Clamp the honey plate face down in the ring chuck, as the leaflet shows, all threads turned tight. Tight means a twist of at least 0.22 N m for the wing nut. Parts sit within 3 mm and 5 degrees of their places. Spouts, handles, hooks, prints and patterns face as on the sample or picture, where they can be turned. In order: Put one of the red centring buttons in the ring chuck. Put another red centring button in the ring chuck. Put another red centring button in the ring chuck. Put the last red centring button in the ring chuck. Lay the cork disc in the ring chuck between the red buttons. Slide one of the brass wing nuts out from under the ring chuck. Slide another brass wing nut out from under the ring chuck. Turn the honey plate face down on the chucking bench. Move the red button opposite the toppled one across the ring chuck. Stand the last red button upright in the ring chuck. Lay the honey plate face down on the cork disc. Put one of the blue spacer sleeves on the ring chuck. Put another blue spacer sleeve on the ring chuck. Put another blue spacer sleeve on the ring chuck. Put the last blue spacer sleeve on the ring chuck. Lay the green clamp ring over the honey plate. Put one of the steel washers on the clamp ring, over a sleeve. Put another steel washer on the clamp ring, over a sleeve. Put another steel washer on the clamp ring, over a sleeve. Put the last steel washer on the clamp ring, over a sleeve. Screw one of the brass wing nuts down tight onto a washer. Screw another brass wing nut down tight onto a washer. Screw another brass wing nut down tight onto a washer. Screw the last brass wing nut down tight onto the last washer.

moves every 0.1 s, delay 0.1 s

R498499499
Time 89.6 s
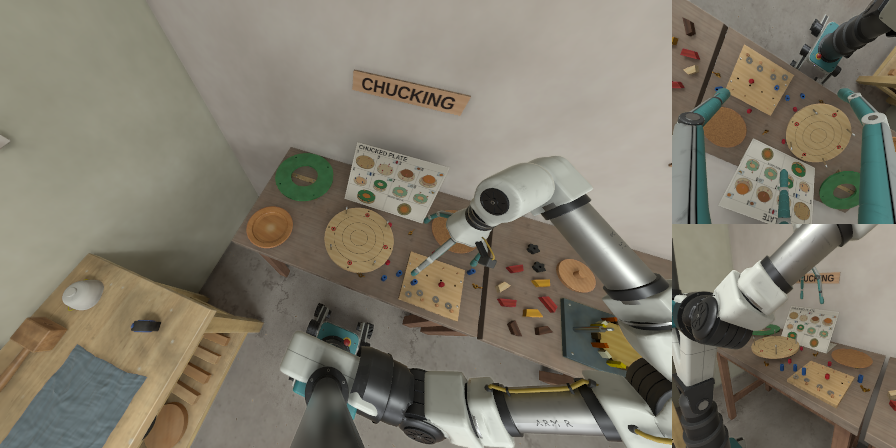C564 R570648302500600500407500536175t500404700i583548700m417548700e617592228 E521564

E490498
E464493
E431486
E404481
E395479
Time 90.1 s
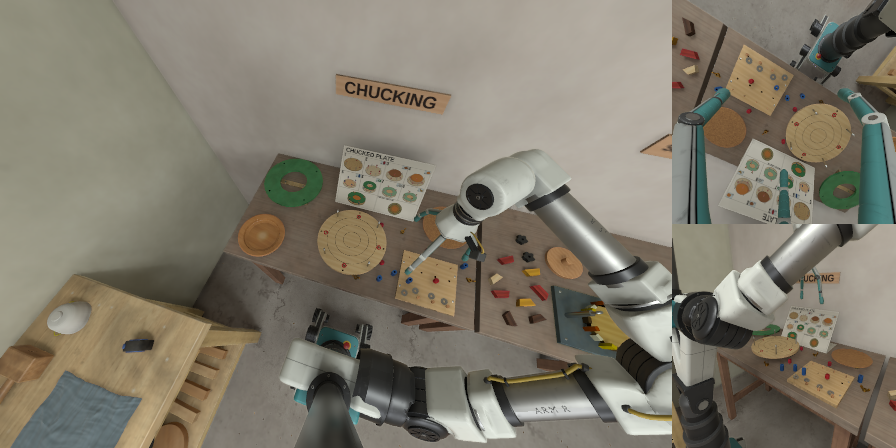C563 R562649309500600500403500526175t500404700i583548700m417548700e617592241 E515563

E409482
E440488
R499499499
hold
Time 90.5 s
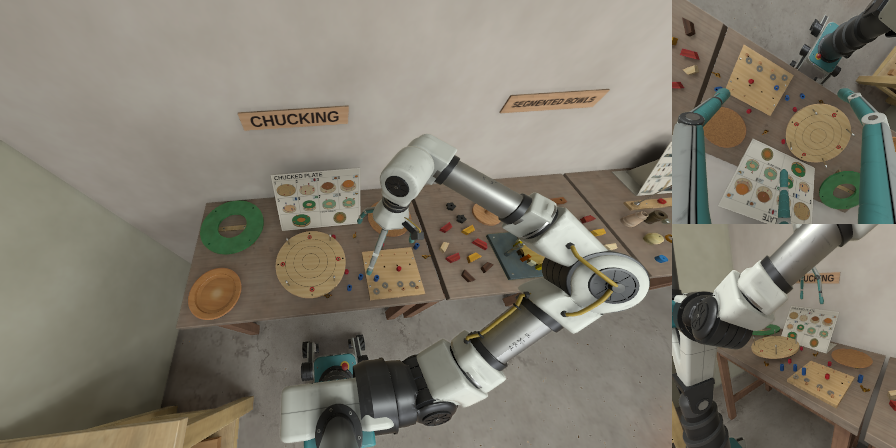C558 R529650326500600500401500487175t500404700i583548700m417548700e606593284 E492558

hold
hold
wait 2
R499498498e502499497
R499493497e495476478
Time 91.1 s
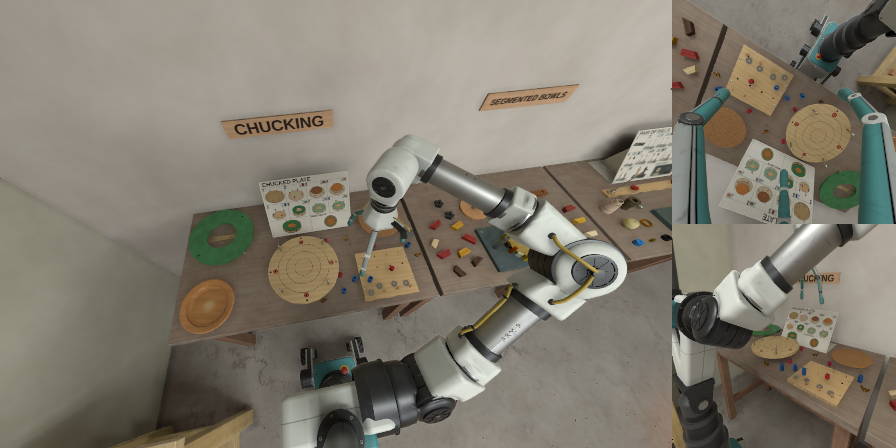C558 R526650327500600500401500483175t500404700i583548700m417548700e604593288 E490558

R499484497e486448457
R499473497501500500500e476428442
R499467497e470424441
R499468499e473435454
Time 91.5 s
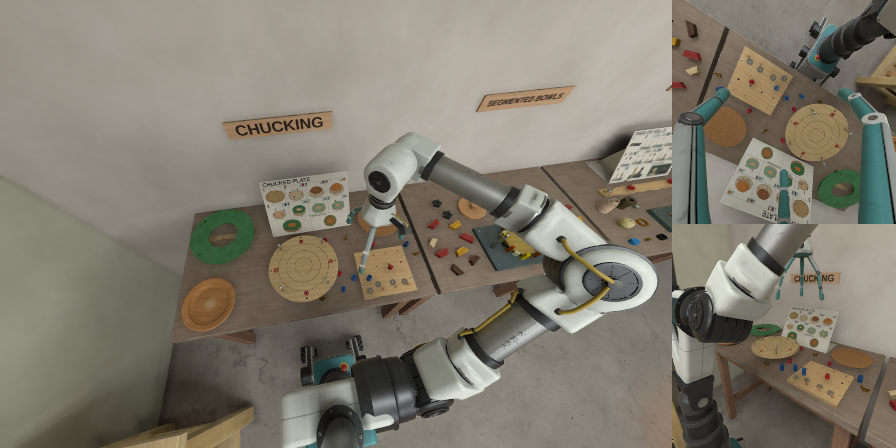C558 R525649329500600499402500482175t500404700i583548700m417548700e599585282 E490558

R500474502e483452474
Re494473491
hold
R500498500
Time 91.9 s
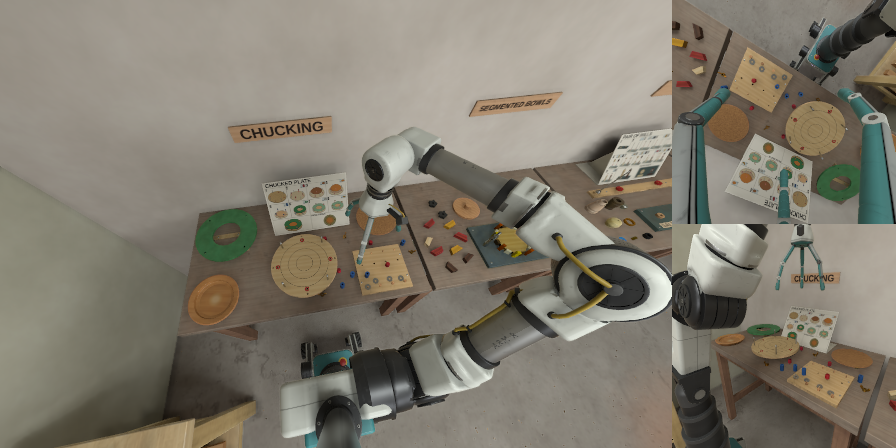C558 R524650337500600500402500483175t500404700i583548700m417548700e591575277 E490558

hold
hold
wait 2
R501498499
R507497500
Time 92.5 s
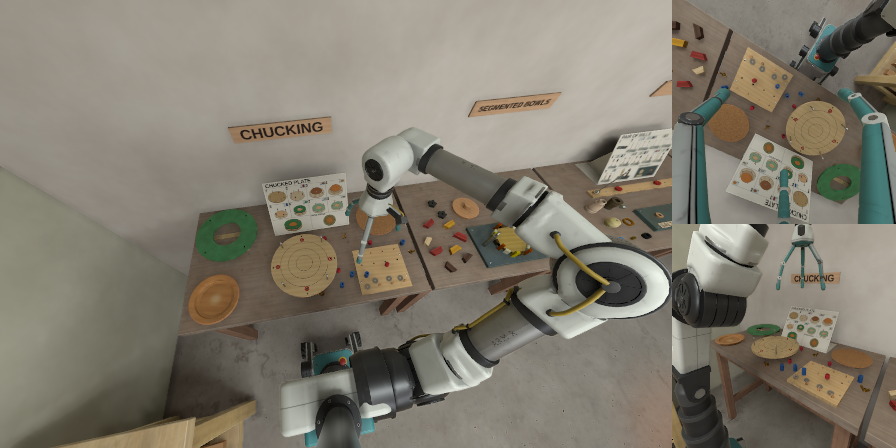C558 R524650337500600500401500483175t500404700i583548700m417548700e591575277 E490558

R515495501502501500500
R525493502e517506487
R534492503503501500500e523508481
R542492503504501501500e528511478
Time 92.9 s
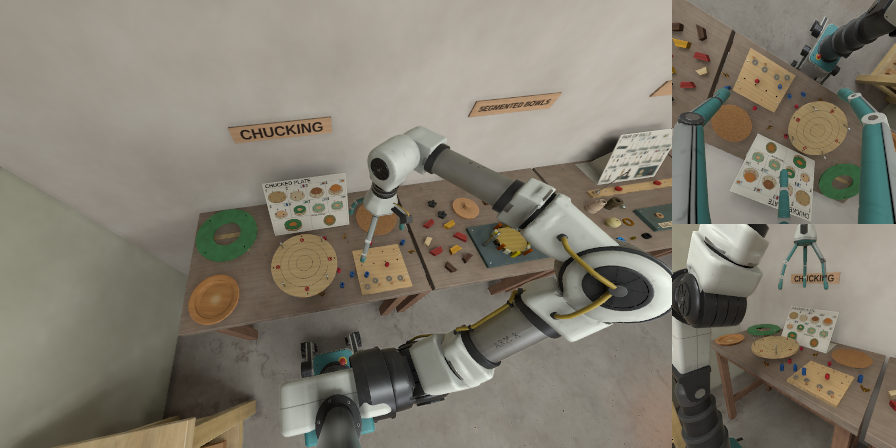C558 R528649337500600501401500483175t500404700i583548700m417548700e594575275 E490558

R550493503505500501500e533515474
R557495501505500502500e538519471
R563498499504500502500e541524469
R567501496504499502500e543529468
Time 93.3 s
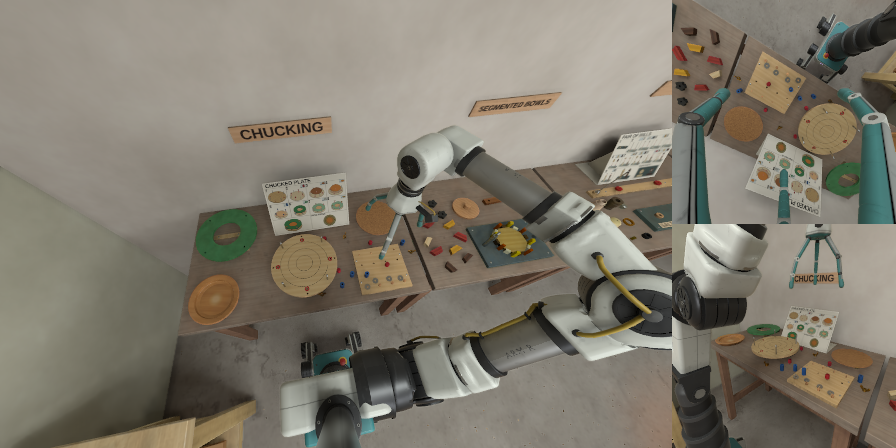C558 R543647339498600506401499484175t500404700i583548700m417548700e603579267 E490558

R569507494503498503500e545535468
R568513491503496503500e546542469
R566521490502495504500e546548472
R561529489501493504500e544554475
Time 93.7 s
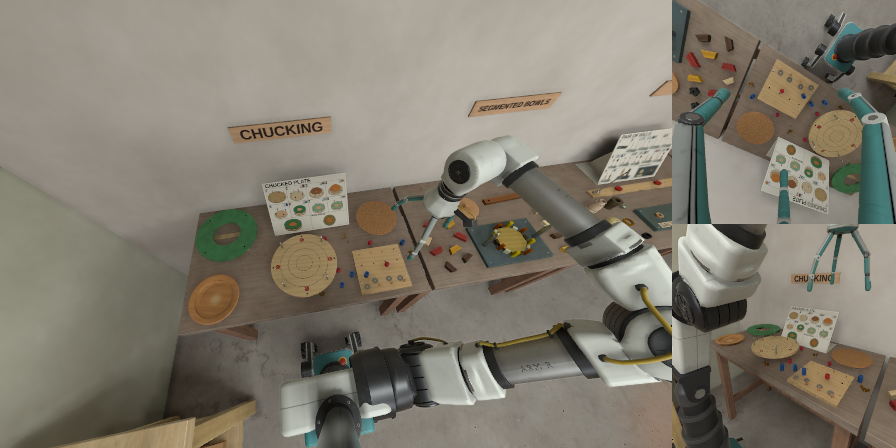C558 R564649339494599510402495482175t500404700i583548700m417548700e617589257 E490558

R554536489501490504500e542559480
R546543490500488504500e539564487
R536548492500485504500e536568494
R525552495499482505500e531570502
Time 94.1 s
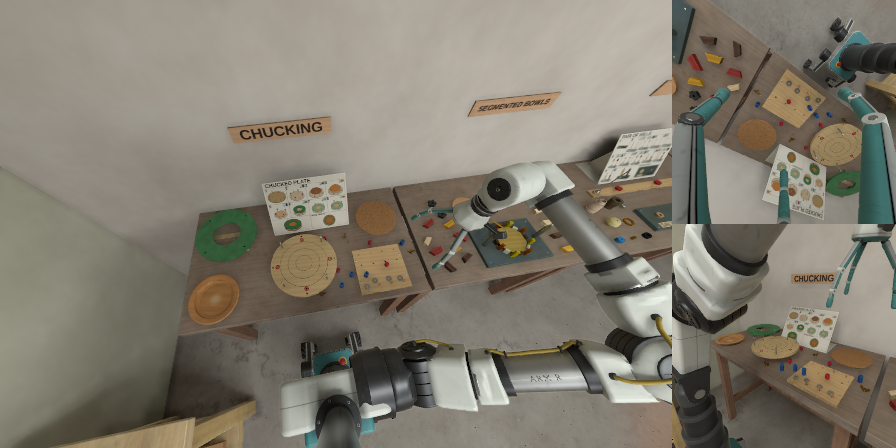C558 R582659336487599510404490473175t500404700i583548700m417548700e630607250 E490558

R513555499499479504500e526570510
R502556502499477503500e520568518
R492554506500474502500e514564526
R483551509501472501500e508560533
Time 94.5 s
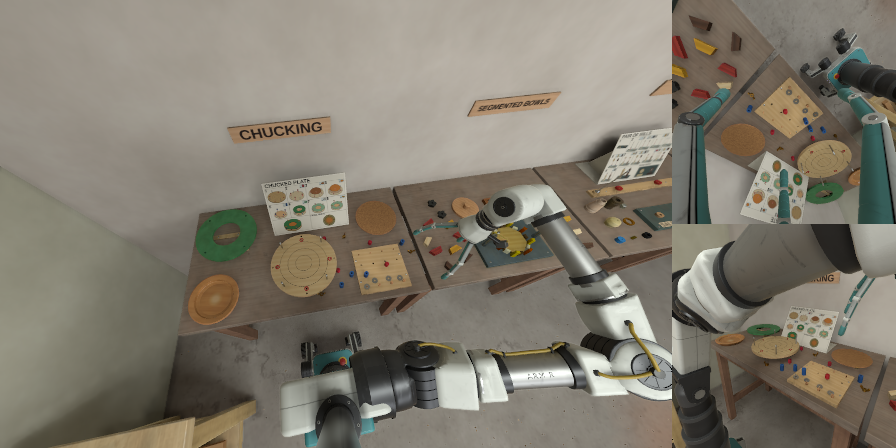C558 R588677335480598506413485454175t500404700i583548700m417548700e638628252 E490558

R475546511501471500500e503553538
R469542513502470499500e499545541
R466536514502469497500e494538544
R464531515503469496500e491531545
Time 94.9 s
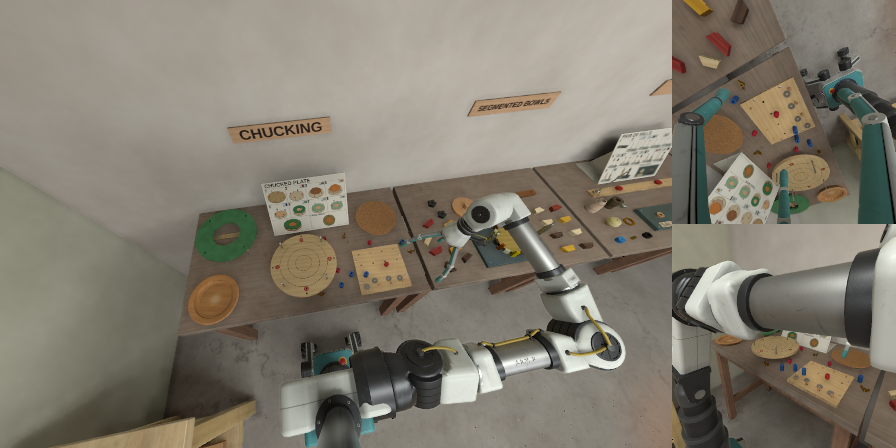C558 R582692337478597500431484429175t500404700i583548700m417548700e640647263 E490558

R463525515503470494500
R464520514504471494500e486518543
R465516513504473493500e485508540
R469511513504475493500e484500537
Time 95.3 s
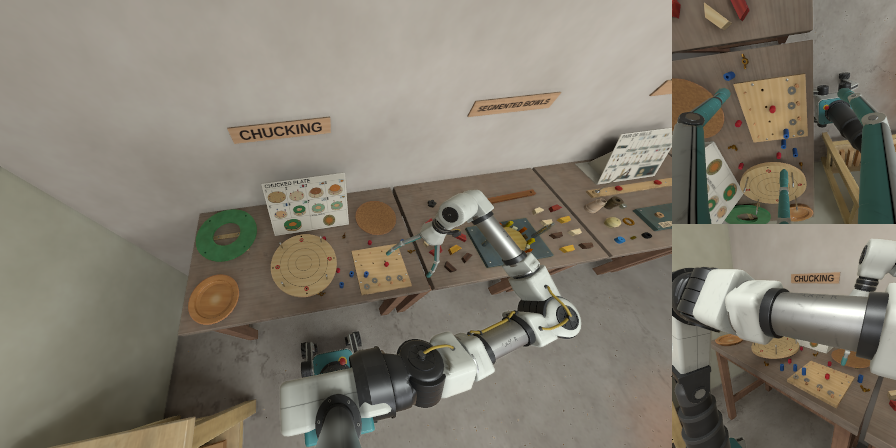C558 R571702342483599496458490410175t500404700i583548700m417548700e636657279 E490558

R472507512504477492500e486498532
R475505510504479492500e486498529
R479503509504482493500e487496524
R482501507503485494500e489496520
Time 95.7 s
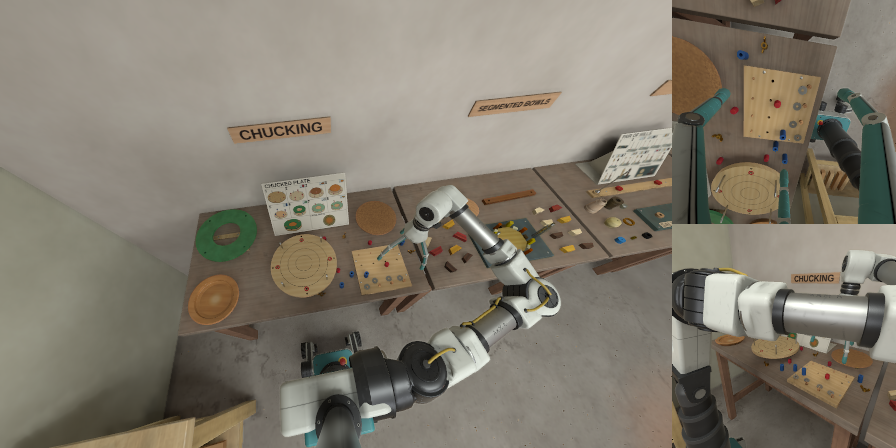C558 R563706346492600497482496402175t500404700i583548700m417548700e631657290 E490558

R486500505502488495500e491497516
R490500504502491496500e494496510
R493499502e497498505
hold
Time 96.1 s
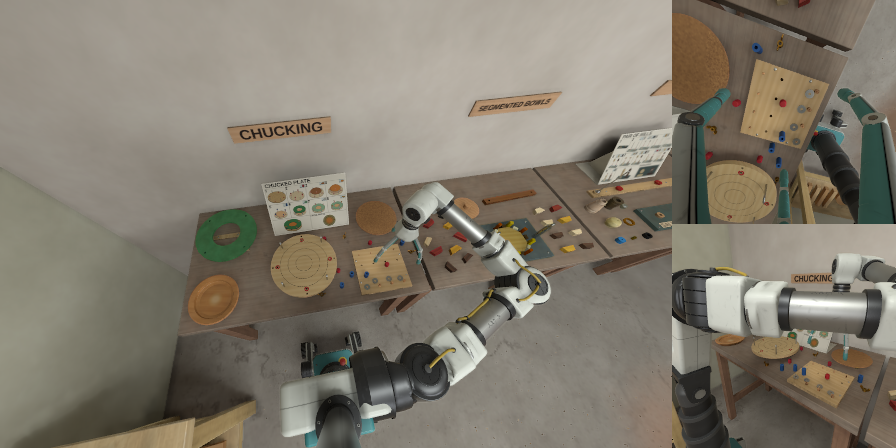C558 R559706348499600499497499400175t500404700i583548700m417548700e628656297 E490558

hold
hold
hold
hold
hold
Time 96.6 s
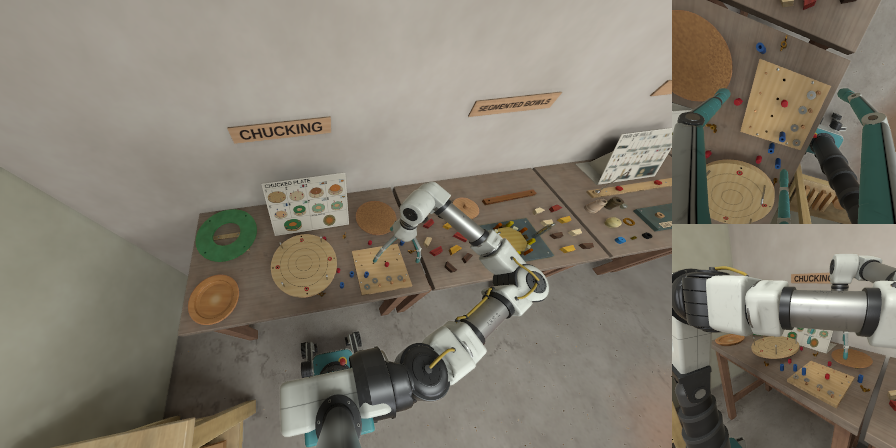C558 R558706349499600500499500400175t500404700i583548700m417548700e627655298 E490558

R499498498
R498497497
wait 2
R499498499
hold
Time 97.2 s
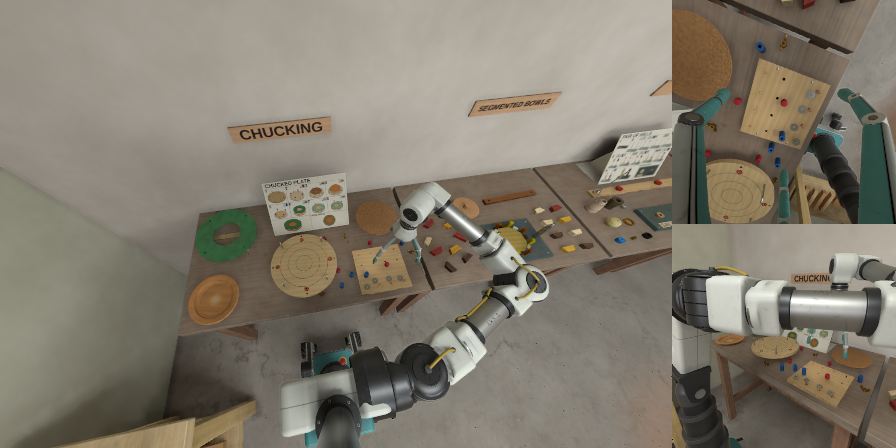C558 R558706349499600500499500400175t500404700i583548700m417548700e627655298 E490558

hold
R499502499t500504500i496498500m504498500
R499506499500500499500t500510500i491495500m509495500
R499516499t500512500i490494500m510494500
R499526499t500511500i491494500m509494500
R499534499t500511500i490495500m510495500
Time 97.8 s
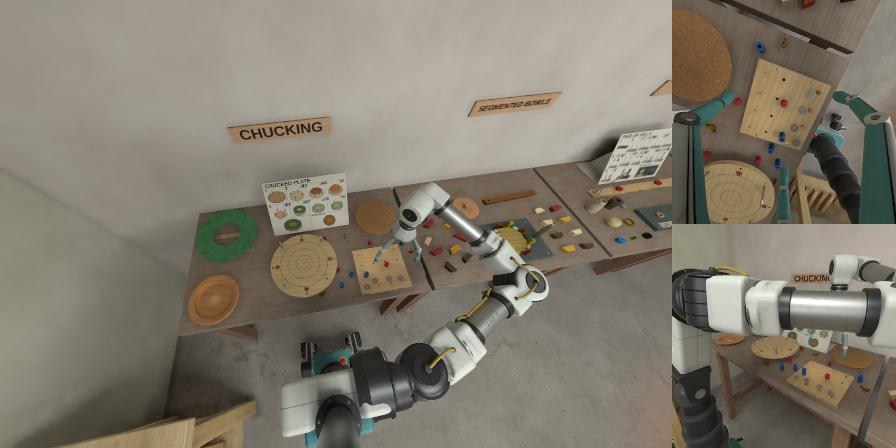C558 R558708349500600500499500400160t500413700i575543700m425543700e627656298 E490558

R500537499t500511500i490495500m510495500
R500538499t500511500i490495500m510495500
R500538499t500511500i491494500m509494500
R499534499t500511500i491494500m509494500
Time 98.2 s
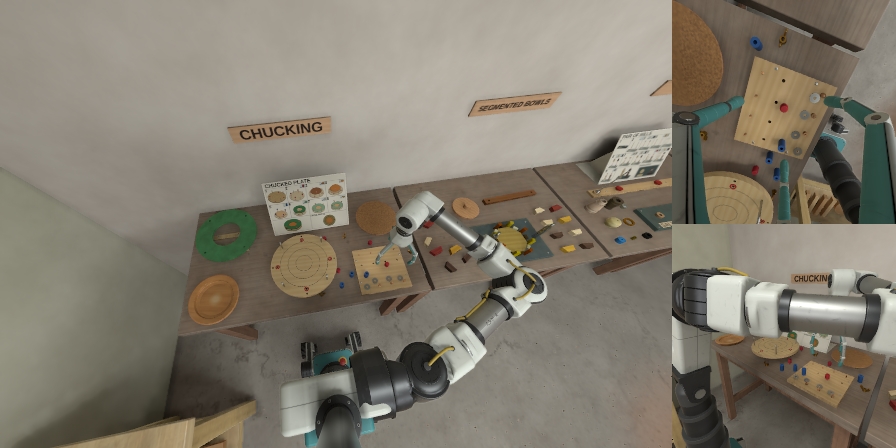C558 R558719349500600500499500400132t500428700i563537700m437537700e628659297 E490558

R499528499t500511500i490494500m510494500
R499517498t500511500i490495500m510495500
Rt500511500i490494500m510494500
R499502499t500511500i490494500m510494500
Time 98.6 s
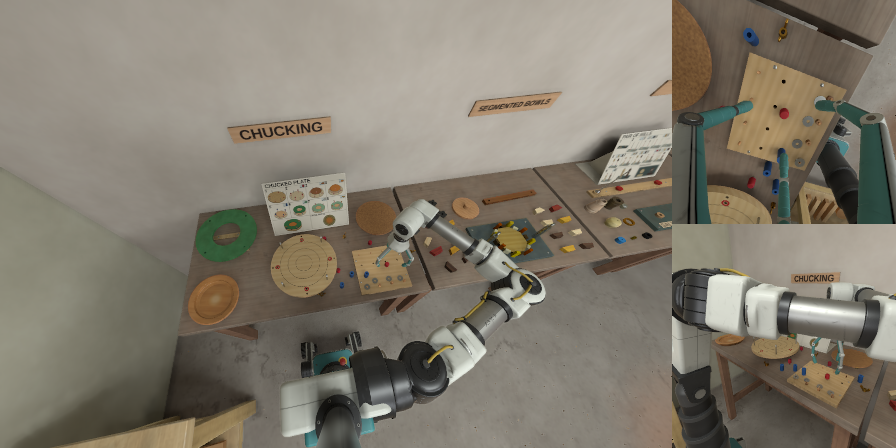C558 R558729349500600500499500400104t500442700i551529700m449529700e628661296 E490558

R499500499t500512500i490494500m510494500
Rt500512500i490494500m510494500
Rt500512500i490494500m510494500
Rt500512500i489494500m511494500
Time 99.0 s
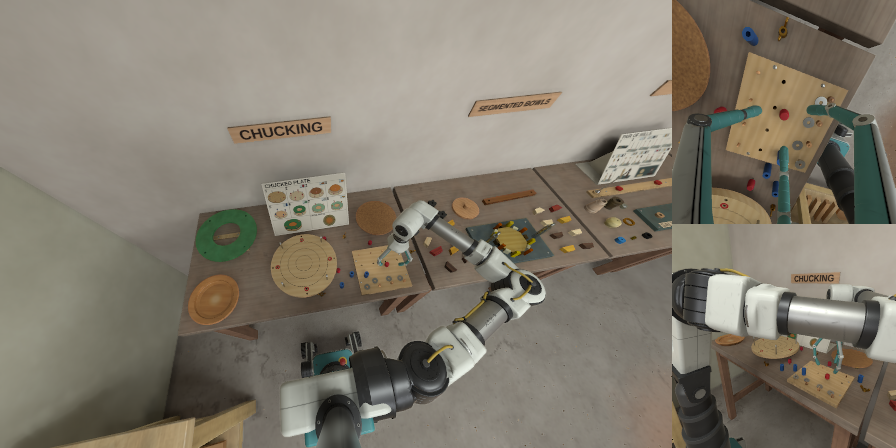C558 R558730349500600500499500400075t500457700i539522700m461522700e628661295 E490558

Rt500512500i489494500m511494500
Rt500511500i489494500m511494500
Rt500505499i494496499m506496499
Rt500515496i482490495m518490495
